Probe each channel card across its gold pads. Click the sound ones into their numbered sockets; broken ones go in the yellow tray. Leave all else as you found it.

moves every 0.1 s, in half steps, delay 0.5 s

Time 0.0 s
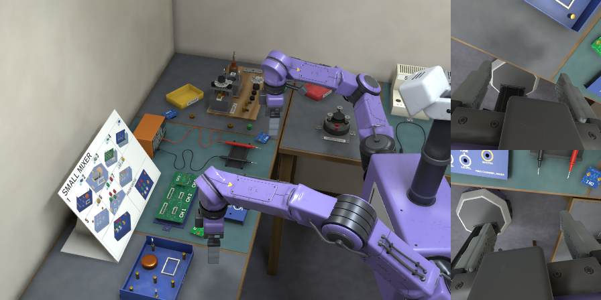C540 R540760591500600500495500600094e614739611 L495774476500600500495500600094e564700431

hold
L498496497499498503500
L496488493498496505500
L490472485497492515500
L480454477497486523500
L474436469495482532500
L470426462493478536500
L468422458492476539500
L468420458493476541500e551458497
L468420458493476541500e546464493
L469422460492478539500e538470486
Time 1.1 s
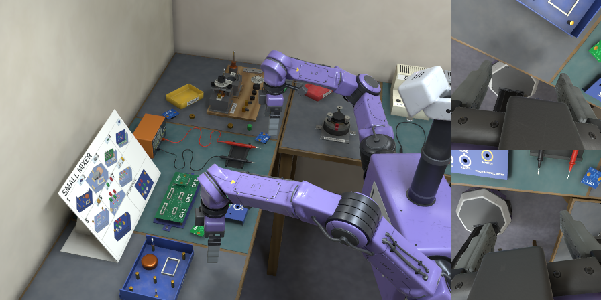C540 R540760591500600500495500600094e614739611 L494771474494600499491501600094e566697431

L474434466493480533500e529478491
L481448474496486525500e522484495
L489468483497490515500e516490500
Le508494502
hold
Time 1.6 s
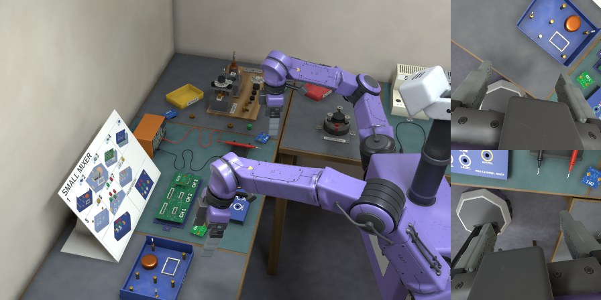C540 R540760591500600500495500600094e614739611 L487754465466594490474501596094e578687430

hold
hold
hold
R497500502501498502500
R488502507505492504500
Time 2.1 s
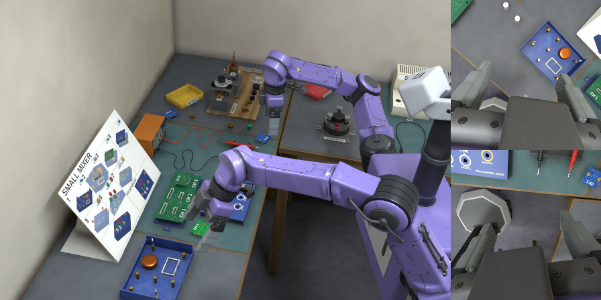C540 R540760591500600500495500600094e614739611 L484746461455588483465500594094e581685430

R473504513512482509500
R455506523521470513500
R436506529530458520500
R416502535540448523500
R398494538550436527500
R381482537561426528500
R362464531576416529500
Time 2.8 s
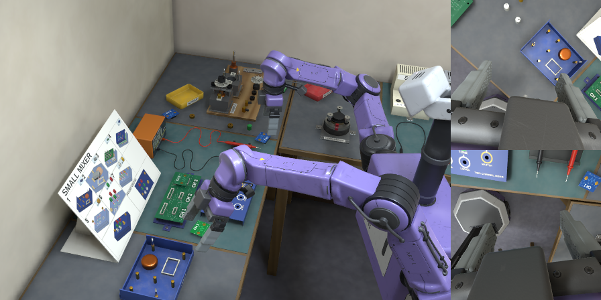C540 R537761592497600503490496599094e613739611 L484746461455588483465500594094e581685430

R347440521589408528500
R335412505605402529500e435510490 Le502500499
R330382482619400530500
R331350455636404530500
R343326423646410533500
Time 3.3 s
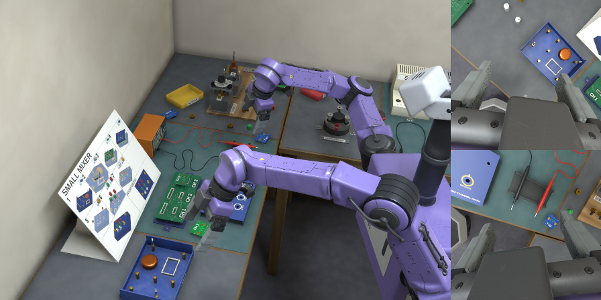C540 R519760599474593527455464582094e605742611 L484746461455588483465500594094e581685430

R361310394653422536500
R387304366655432544500e444490478
R414312346653440550500e453490481
R442336326646446554500e463490484
R465372314638450551500
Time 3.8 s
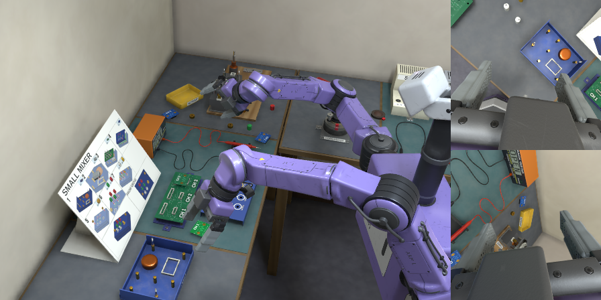C540 R486740598431550552439421495094e591743608 L484746461455588483465500594094e581685430

R479420301631450546500
R485472291628448536500
R485528280629446522500e467492482
R486582272632448511500e461474476
R491624269640450505500e455458468
